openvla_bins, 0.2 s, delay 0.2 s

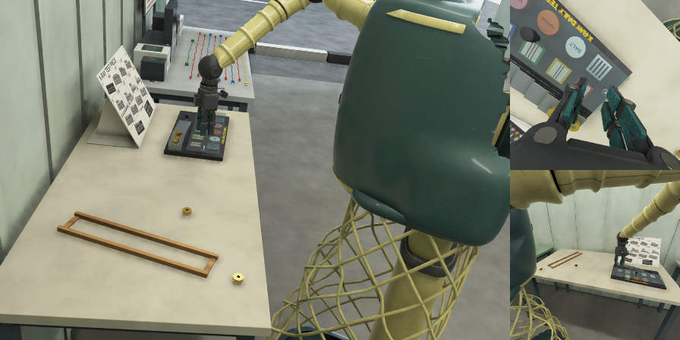R -185 -156 1743, -13 87 48, 39 49 -78, 35. Base. Camera 835, 13 -87 -48

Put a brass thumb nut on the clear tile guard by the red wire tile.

127 147 94 131 104 113 87 128 128 128
